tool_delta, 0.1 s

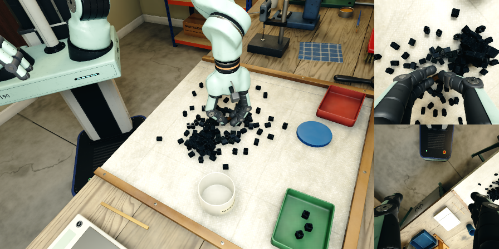R -469 243 416, 0 100 0, 97 0 22, 152, tips 0 -92 177, 15 90 178, -15 90 178. L 52 527 508, 0 100 -1, -98 0 -18, 5, tips 0 15 176, 15 -9 177, -15 -16 178. Camera 568, -10 72 68, 99 13 0

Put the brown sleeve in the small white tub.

L503502468500500507495t500497499i500499500m500504499
